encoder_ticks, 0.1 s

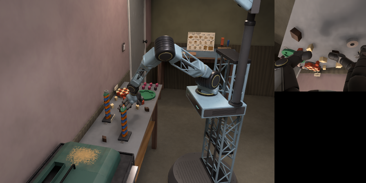R joints -33 52 -51 123 31 19 -57, 581 -211 80, -2 -47 -88, 92 34 -20, 48, tips 0 -37 158, 30 124 157, 0 34 160, -30 124 157. Torso joints 556. Base. Camera 708 1483 1017, -8 -90 -43, -99 10 -2
1677,2641,1469,3449,2403,2267,1402,48,0,-37,158,30,124,157,0,34,160,-30,124,157,556,0,0,2048

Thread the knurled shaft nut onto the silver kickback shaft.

1771,2579,1565,3450,2456,2218,1194,47,0,-36,158,30,124,157,0,35,160,-30,124,157,556,0,0,2048
